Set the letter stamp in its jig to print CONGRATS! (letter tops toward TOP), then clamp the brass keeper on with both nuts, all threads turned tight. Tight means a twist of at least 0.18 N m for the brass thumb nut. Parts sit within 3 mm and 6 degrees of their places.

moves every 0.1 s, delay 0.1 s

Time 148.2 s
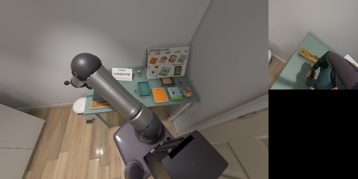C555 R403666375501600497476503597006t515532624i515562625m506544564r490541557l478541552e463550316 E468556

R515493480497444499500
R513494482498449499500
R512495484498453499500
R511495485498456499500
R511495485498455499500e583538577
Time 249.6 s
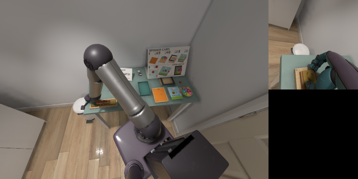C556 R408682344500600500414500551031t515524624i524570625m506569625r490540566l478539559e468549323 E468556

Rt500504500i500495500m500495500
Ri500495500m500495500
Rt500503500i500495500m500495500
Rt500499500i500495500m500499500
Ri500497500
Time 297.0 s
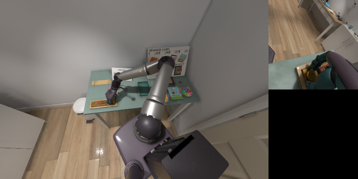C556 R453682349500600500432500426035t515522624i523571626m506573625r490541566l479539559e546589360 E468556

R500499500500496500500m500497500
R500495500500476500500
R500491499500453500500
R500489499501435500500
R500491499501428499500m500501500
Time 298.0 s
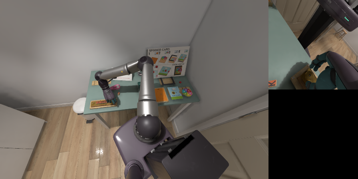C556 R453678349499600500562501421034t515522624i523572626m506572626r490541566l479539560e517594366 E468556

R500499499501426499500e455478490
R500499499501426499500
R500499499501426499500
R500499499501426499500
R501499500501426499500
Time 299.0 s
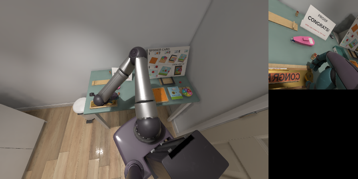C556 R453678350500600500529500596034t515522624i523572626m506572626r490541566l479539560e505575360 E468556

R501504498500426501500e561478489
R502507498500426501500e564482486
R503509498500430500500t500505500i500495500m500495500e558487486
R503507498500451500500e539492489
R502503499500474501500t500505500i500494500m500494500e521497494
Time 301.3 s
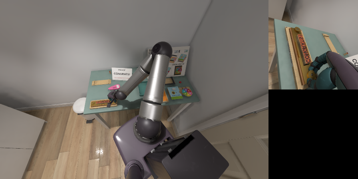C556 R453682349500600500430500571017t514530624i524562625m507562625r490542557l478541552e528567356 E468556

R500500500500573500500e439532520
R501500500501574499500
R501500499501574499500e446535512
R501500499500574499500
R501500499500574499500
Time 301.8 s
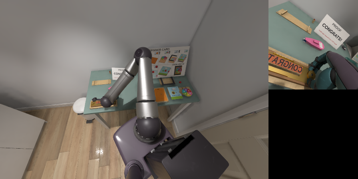C556 R453682350499600500528500596017t514530624i524562625m507562625r490542556l478541551e506580363 E468556

R501500499500574499500
R501500499500574499500e481515501
R501500499500574500500
R501500499500574500500t505521493r499501500l500501499
R501500499500574500500
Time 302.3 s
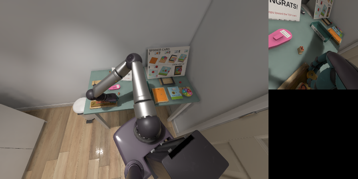C556 R453682349500600501595500530017t514530624i524562625m507562625r490542556l478541551e499587363 E468556

R501500500499574500500
R501500500499574501500e537515508
R501500500500574501500e548515507
R502500500500574501500e557516505
R502500500500574501500
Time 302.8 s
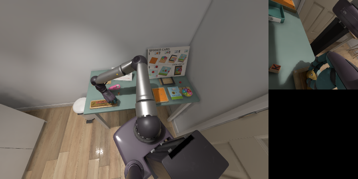C556 R453682349500600501562501422017t515529624i524562625m507561625r490543556l478542551e515594367 E468556

R502500500500574501500
R502500500500574501500
R501500500500574501500
R502500500500570501500t503517495i499492497m499493497
R502500499500549501500t501506499i500497499m500497499
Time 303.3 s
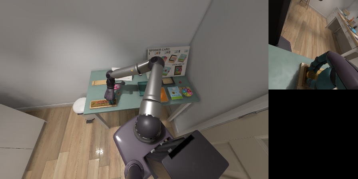C556 R453682349501600501460501409017t515529624i524562625m507562625r490543556l478542551e540590362 E468556

R502500499500526501500t500499500i500501500m500501500
Rt501497500i500503500m500503500
Rt501495500i499505500m500505500
Rt501493500i500510500m500510500r500498503l501498503
Rt500495500i499510500m500510500r500498506l501497505
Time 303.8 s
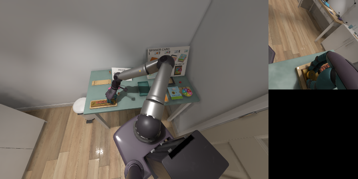C556 R453682349501600500432500427023t515526624i524564625m506565625r490543556l478542551e545587360 E468556

Rt500498500i500509500m500508500r500500505l501498506
Rm500505500r500500503
Ri500499500r500500502l500500504
R500499499500496500500i500497500m500501500r500500502l500499502
R500495500500476500500i500496500r500500502l500500502
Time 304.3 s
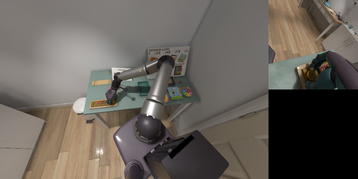C556 R453682349500600500432500426038t515522624i523574625m506575625r490541563l478539558e545587360 E468556

R500491500500452500500m500498500r500500502
R499489500500434500500m500497500l501500501
R499490499500427500500m500497500
R500494499500426499500r500499501e437510512
R500496499500425499500e437505507
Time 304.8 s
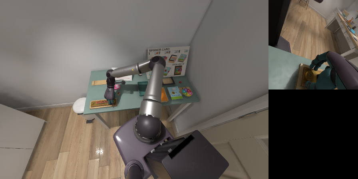C556 R453679349499600500502500400035t515522624i524571625m506572625r490541565l479539560e527593366 E468556

R500499500500425499500r500499501e440503503
R500499500501425499500
R500499500501426499500
R500499499501425499500e457475490
R500501499501425499500
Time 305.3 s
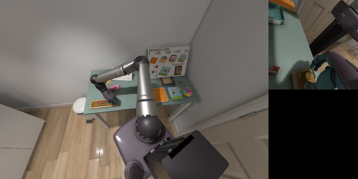C556 R453678349499600500590501456035t515522624i524571625m506572625r490540566l479539560e506590365 E468556

R501504499501425499500
R501508500501426499500
R501509500501430499500t500505500i500496500m500496500
R501507499501450499500
Rt500505500i500496500m500496500
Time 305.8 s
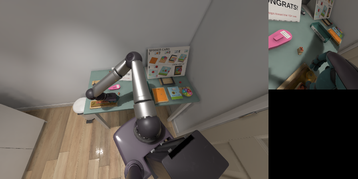C556 R453681349500600500581500558031t515524624i524569625m506570625r490540566l479539560e499581362 E468556

R501501499500492500500t500505500i500496500m500496500
Rt500505500i500496500m500496500
Rt500505500i500496500m500496500
Rt500500499i500496500m500496500
Rt500502499i500499500m500501500
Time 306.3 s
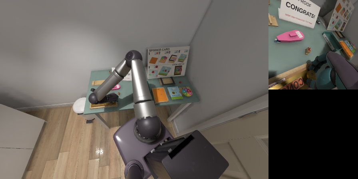C556 R453682349500600500572500569021t515528624i524563626m506564625r490540566l479539560e499580361 E468556

Rt501510497i499497499m500497499r500500499l500500499
Rt502519495i499494498m500494498r500500497l500500497
Rt503523493i499491497m499491497
Rt502522493i499490497m499491496r500500497l501500497
Rr500500497l501501497
Rm500491496
Rr500500497l500500498
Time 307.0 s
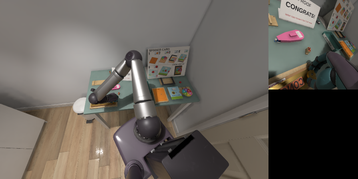C556 R453682349500600500573500569017t515531624i524563625m506563625r490540561l479540555e499581362 E468556

Rr500501497l500500498
hold
hold
R501499500500522500500r500501498l500501498e498510503
R502499501500545500500
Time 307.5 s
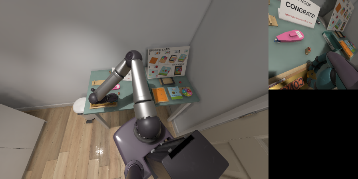C556 R453682349500600500576500565017t515531624i524563625m506563625r490541558l479540553e499581362 E468556

R502499501500563500500
R502499500500568500500t502519494i498492497m500492497r500501499l500501499e506521507
R502499500500569500500t503521493i498492497m499491496
R502499499500569500500r499502499
R502499500500569500500e530515508
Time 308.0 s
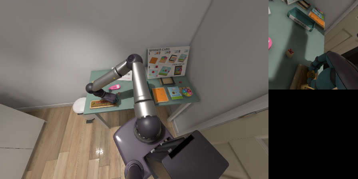C556 R453682349500600501597500474017t514531624i523562625m506564625r490542556l478542551e502589364 E468556

R502499499500569500500
R502499499499569501500
R502499499499566501500t503516495i499493498m500493497
R501499499499547501500t501506498i500498499m500498499
Rt501499500i500502500m500501500
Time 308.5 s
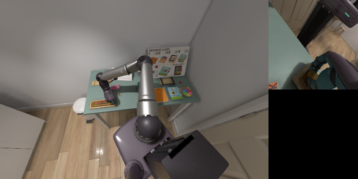C556 R454682349500600500534500406017t513530624i523562625m506564625r489543556l478542551e519592366 E468556

Rt501497500i500504500m500503500
R500499499t501495500i500505500m500504500
Rt501492500i500508500m500507500r500498504l501498504
Rt501494500i500506500m500504500l500499503
Rt501497500r500498507l501498506
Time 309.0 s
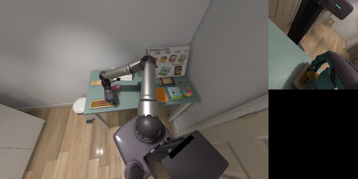C556 R453682349500600500528500404033t514522624i524570625m506571625r490541559l478540553e521592366 E468556

Rr500500504
Rr500500504l500500503
R501499499500497500500l500500502
R501495499500480500500r500500502
R500492499501460500500r500500502
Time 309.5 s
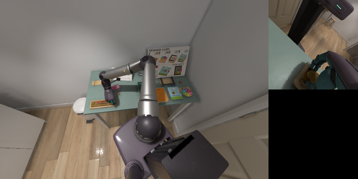C556 R454682349500600500530500405034t515522624i524571625m506571625r490541564l478539558e520592366 E468556

R499496499501444500500l501500501e460499499
R499502499500442499500r500499501
R500505499500457499500
hold
hold
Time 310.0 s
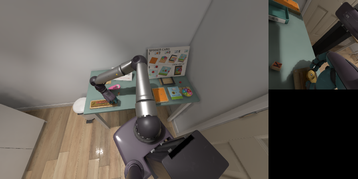C556 R453681349500600500584500446034t515522624i524571625m506571625r490540566l479539559e507591366 E468556

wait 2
R500500499
R501500498t500504500i500497500m501496500
hold
R501500499t500504500m500496500
Rt500504500i500497500m500496500
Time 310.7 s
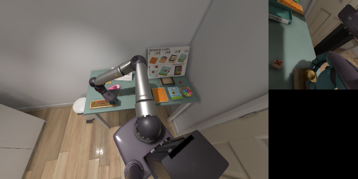C556 R454681349500600500586500449028t515525624i524569625m507568625r490540566l479539559e506591366 E468556

Rm500496500
Rt500504500i500497500m500496500
Rt500499500i500497500m500496500
Rm500501500
Ri500497501m500501500
Ri500497501
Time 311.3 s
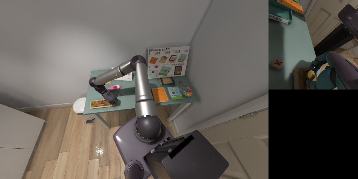C556 R453681349500600500586500449022t515527624i524564625m507564625r490540566l479539559e506591366 E468556

Ri500496500
Rt500501500i500499499
Rt501509498i499495498m500496498r500500499l500500499
Rt501514497i499493498m499493498r500500497l500500497
Rt501510498i499494499m500495499
Rt501511497i499493498m500495498r500500497
Rt501514496i499492497m500494497r500500497l501501498
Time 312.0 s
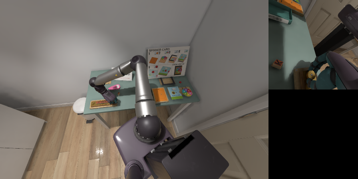C556 R453682349500600500586500449018t515529624i524562625m506563625r490540563l479539556e506591366 E468556

Rt501515495l501501498
Rt501516495i498491497m499492497r500500497l501501498
Rr500501497l500500498
Rl500500498
hold
Rm500493498r500501498l500501498
R501499499500505500500
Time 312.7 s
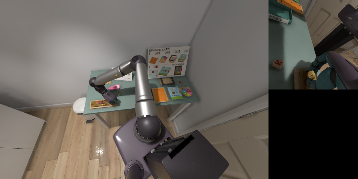C556 R453682349500600500586500449017t515530624i523561625m506562625r490541558l479540553e506591366 E468556

R501499499500510500500
R501499499500514500500r500501499l500501499
R501499499500514500500
R501499499500514500500
R500500499500513501500
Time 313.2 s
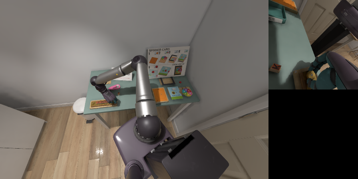C556 R454682349501600500577500436017t514529624i523561625m506562625r490542556l478542551e509592366 E468556

R500499499500513501500
R500499499500512501500
R501499499500512500500t502518495i499490497m500492497r500501500
R501499499500512500500t502516496i499491498m500493497
R501499499500512500500
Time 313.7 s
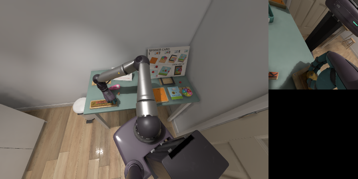C556 R453682349500600500564500423017t514530624i524561625m506562625r490543556l478542551e512592366 E468556

R500500499500512500500t503516495i498492497
R500500499500512500500
R500500499500512500500t505517495i498491497m500493497
R501499499500512501500t505520494i498490497m500492497
R501499499500512501500t505522493i497489496m500490496
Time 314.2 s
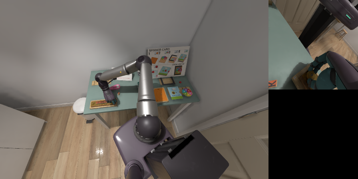C556 R453682349500600500549500413016t513530624i524561625m506562625r490543556l478542551e515592366 E468556

R501499499500512500500t505523492i497488496
R500499499500512500500
R500500499500512500500t506523492
R501500499500512500500
R501499499500512500500
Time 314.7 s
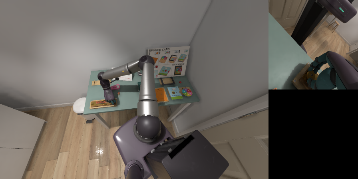C556 R453682349500600500533500406016t513530624i524561625m506562625r490543556l478542551e519592366 E468556

R500499499500512500500e512503500
R500499499500512500500
R500500499500512501500
R500499499500512501500
R501499499501512501500t508523492i497488495
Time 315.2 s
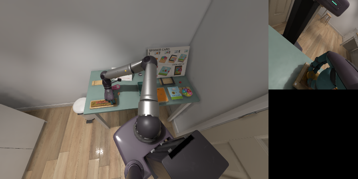C556 R453682349501600500518500402016t512530624i524560625m506562625r490543556l478542551e523593366 E468556

R500499499501512500500
R500500499500511500500
R500499499500508500500
hold
Rt510523492
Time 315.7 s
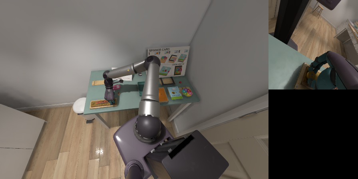C556 R453682349500600500502500400016t512530624i524560625m506562625r490543556l478542551e527592365 E468556

hold
hold
R500499499500504500500
R500499499500508500500
R500499499500510500500
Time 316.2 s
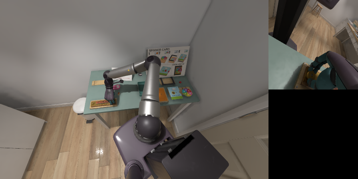C556 R453682349500600500499500400016t513530624i524560625m506562625r490543556l478542551e528592365 E468556

R500499499500511500500
R500500500500511500500
R500499500500511501500
R500499500500511501500
R500499500500510500500t510523491m499489495
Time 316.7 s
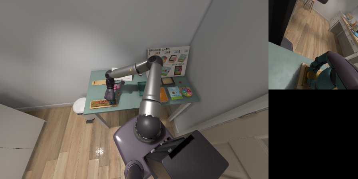C556 R453682349500600500484500401016t513530624i524560625m506562625r490543556l478542551e532591364 E468556

R499500500500507500500
R499499499500504500500
hold
hold
R499499499501504500500
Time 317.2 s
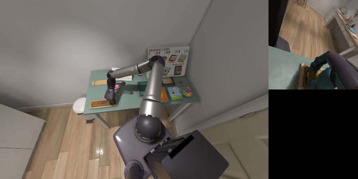C556 R453682349500600500477500403016t514530624i524560625m506562625r490543556l478542551e533591364 E468556

R499499500501507500500
R499499500500510500500
R499499500500511501500
R499499500500511501500
R499499500501510501500
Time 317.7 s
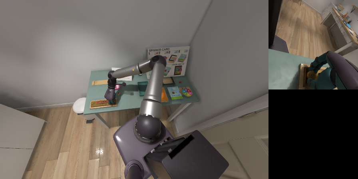C556 R453682349500600500467500406016t514530624i524560625m506562625r490543556l478542551e536590363 E468556

R498499500500507500500
hold
R499499500500502500500t511523492i497486495
hold
Rm500491496
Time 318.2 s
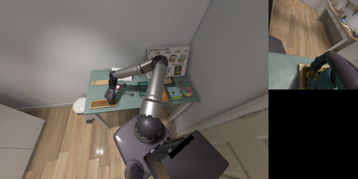C556 R453682349500600500460500408016t515530624i523562625m506561624r490543556l478542551e537589363 E468556

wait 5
Rt504512497i499492498m500496499
Rt500499500i500499500m500499500
Rt500498500i500502500m500502500
Rt501496500i500504500m500504500
Rt501492500i500510500m500510500r500499502l500499501
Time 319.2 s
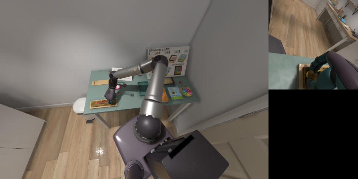C556 R453682349500600500460500408021t514527624i523564626m506563625r490543556l478542551e537589363 E468556

Ri500510499m500511500r500500504l501497503
Rt500496500i500506499m500507500r500498506l500499504
Rm500502500r500499503l500499503
Ri500499500r500500502l501499506
Rr500500502
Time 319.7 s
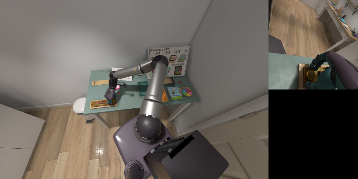C556 R453682349500600500460500408037t515521624i523573625m506573625r490541561l478540556e537589363 E468556

hold
Rr500500502
R501496499t500494500i500507500m500507500r500500502
R501491499
R501481499500495500500
R500471499500488500500r500499501
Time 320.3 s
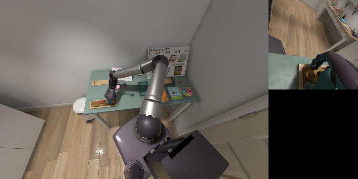C556 R453680349500600500460500408047t515516624i523578625m506579625r490541565l479539559e538588362 E468556

R500462499500478500500t500489500i500510500m500510500
R500457499500467500500t500478500i500522500m500522500
R500456499500459500500t500478500i500522500m500525500
R500457499500456499500t500482499
R500464499500460499500i500506499
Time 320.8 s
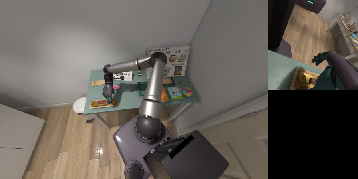C556 R453664349499600500500500400093t515493624i524601625m506602625r490541566l479539559e530582362 E468556

R500472499500469499500i500503499
R501483500500480499500
R501491500500490499500
R501497499500496500500
hold
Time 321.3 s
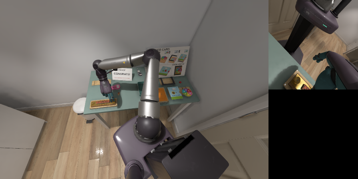C556 R453654349500600500536500407096t515488623i524605624m506606625r490541566l479539559e523579362 E468556

hold
hold
hold
hold
hold
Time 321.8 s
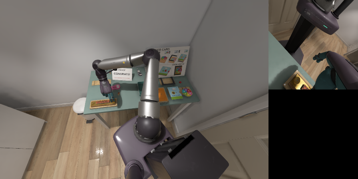C556 R453654349500600500536500407096t515488623i524606624m506606625r490541566l479539559e523579362 E468556

hold
hold
hold
hold
